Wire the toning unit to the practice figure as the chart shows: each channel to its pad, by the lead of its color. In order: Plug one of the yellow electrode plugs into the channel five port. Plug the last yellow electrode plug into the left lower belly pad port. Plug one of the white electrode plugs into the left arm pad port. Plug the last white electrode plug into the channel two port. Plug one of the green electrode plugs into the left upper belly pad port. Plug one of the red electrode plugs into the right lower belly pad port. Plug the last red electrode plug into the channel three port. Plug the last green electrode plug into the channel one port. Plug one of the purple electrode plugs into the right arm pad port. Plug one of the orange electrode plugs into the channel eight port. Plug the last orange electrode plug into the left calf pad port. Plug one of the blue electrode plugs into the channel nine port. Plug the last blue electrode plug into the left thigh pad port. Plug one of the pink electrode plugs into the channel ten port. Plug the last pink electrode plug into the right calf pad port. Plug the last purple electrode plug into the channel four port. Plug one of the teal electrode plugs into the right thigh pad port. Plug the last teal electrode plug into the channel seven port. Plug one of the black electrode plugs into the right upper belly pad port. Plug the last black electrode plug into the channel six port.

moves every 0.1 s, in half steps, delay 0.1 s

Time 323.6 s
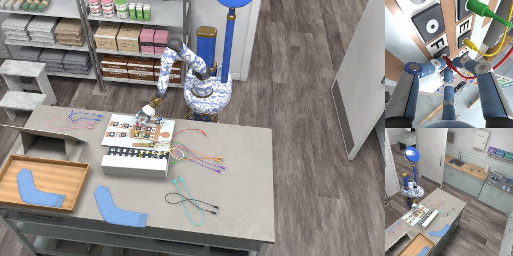C550 R420935620443570456445429457013t500487646i514508646m486507647e477821680

Rt500507496i489493494m512493494
Rt500502500i498499500m502499500
Rt500501500i497499499m503499499
Rt500511494i482491489m518491488
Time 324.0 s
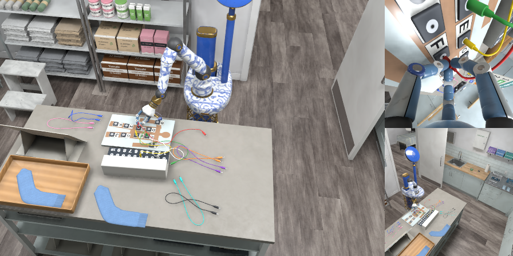C550 R420935620443570456445429457007t500491645i512506646m489505646e477821681

Rt500522484i469483474m531483474
Rt500524481i465482467m535482467
Rt500521484i467483469m534483468
R500502500t500519486
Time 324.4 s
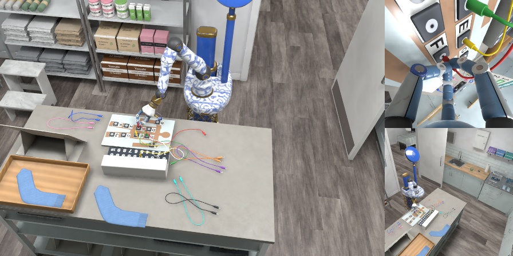C550 R419935620443570456445428457000t500499641i510503644m490502644e477821681

hold
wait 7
R500504500
R500508500
R502512502
